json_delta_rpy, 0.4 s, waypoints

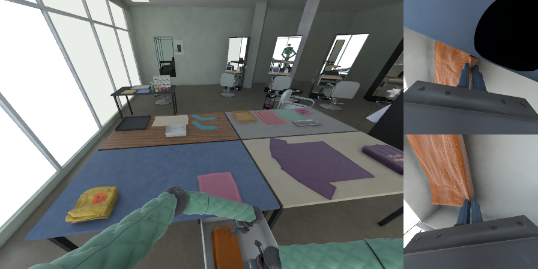R 311 -266 704, 1 49 -87, 0 -87 -49, 6. L 503 -266 703, 0 48 -88, 0 -88 -48, 8. Base. Head -7 33. Camera 149 -21 1696, 83 -10 -55, -12 -99 0

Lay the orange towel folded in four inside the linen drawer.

{"right": {"position": {"x": -0.2, "y": 0.1, "z": 0.1}, "rotation": {"roll": 0.5, "pitch": 0.4, "yaw": 0.1}, "grip": 0.17}, "left": {"position": {"x": 0.2, "y": 0.0, "z": 0.1}, "rotation": {"roll": 0.7, "pitch": 0.3, "yaw": 0.0}, "grip": 0.17}, "base": {"forward": -0.5, "left": 0.0, "turn_left": 0.0}}
